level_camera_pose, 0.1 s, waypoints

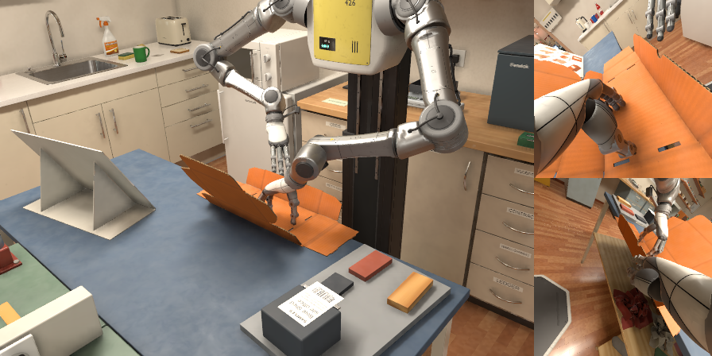R 13 715 1527, -1 100 0, 6 0 -100, 37, tips 30 104 101, 29 155 105, 5 159 118, -19 156 105. L 0 734 1211, -1 100 0, 81 1 -59, 75, tips 11 -5 134, 25 -96 136, 6 -96 135, -12 -98 131. Base. Camera 1592, -3 45 89, 100 6 0
R503679632499600500506500400037t500500500i500500500m500500500r500500500 L500684553499600500581501441075t500500500i500500500m500500500r500500500 B500500500

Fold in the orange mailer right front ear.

R498679637500600500515500401038t500500501i500500499m500507492r500501499 L501686553499600501580501440060t501493500m500495501r500499500
